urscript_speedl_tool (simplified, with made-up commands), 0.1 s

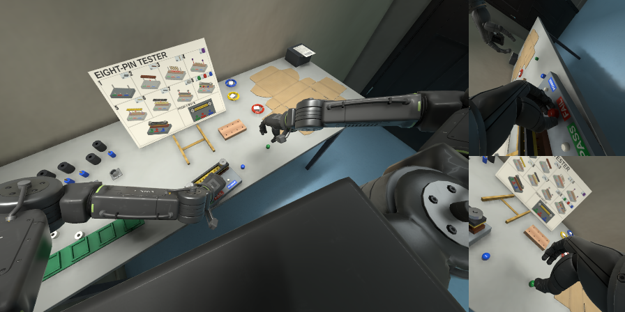R 124 496 380, 0 100 0, -57 0 82, 33, tips 12 16 104, 20 62 105, 6 62 105, -8 34 55, -18 33 50. L -71 588 210, -22 96 20, -67 0 -75, 12, tips 13 -25 105, 21 -50 106, 5 -49 106, -8 -34 53, -18 -33 48. Base. Camera 1434, 0 86 51, 100 0 0

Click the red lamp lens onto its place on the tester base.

right: speedl(in_tool([0.096, 0.003, 0.028, -0.03, -0.23, -0.26]), a=5)
right: rq_move(155)
right: set_thumb([0.008, 0.027, 0.000])
right: set_index([0.000, 0.000, 0.000])
right: set_middle([0.000, -0.010, 0.000])
right: set_ring([0.000, 0.000, 0.000])
right: set_little([0.000, 0.000, 0.000])
left: speedl(in_tool([0.000, 0.000, 0.000, 0.00, 0.00, 0.00]), a=5)
left: rq_move(255)
left: set_thumb([0.003, 0.026, 0.000])
left: set_index([0.000, -0.022, 0.003])
left: set_middle([0.000, 0.000, 0.000])
left: set_ring([0.000, 0.000, 0.000])
left: set_little([0.000, 0.000, 0.000])
set_base([0.000, 0.000, 0.00])
